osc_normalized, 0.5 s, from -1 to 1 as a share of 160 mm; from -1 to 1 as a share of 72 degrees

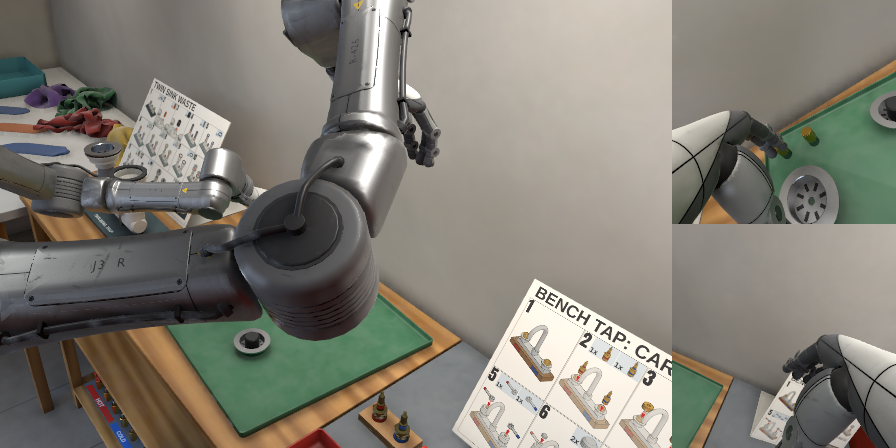R 667 -141 489, 0 0 -100, 100 0 0, 104, tips 9 -10 133, 25 112 135, 7 113 135, -11 113 131. L 689 331 82, 1 0 -100, -95 -32 -1, 96, tips 9 5 134, 26 -107 136, 7 -107 135, -11 -44 71. Base. Camera 239 -785 843, 42 75 -51, 88 -46 5

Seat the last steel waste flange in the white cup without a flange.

[0.000, 0.000, 0.000, 0.000, 0.000, 0.000, -1.00, 0.000, 0.000, 0.000, 0.000, 0.000, 0.000, 0.000, 0.000, 0.000, 0.000, 0.000, 0.000, 0.000, 0.008, -0.005, 0.000, 0.000, 0.000, -0.85, 0.000, 0.000, 0.000, 0.000, 0.000, 0.000, 0.000, 0.000, 0.000, 0.000, 0.000, 0.000, 0.000, 0.000, 0.000]
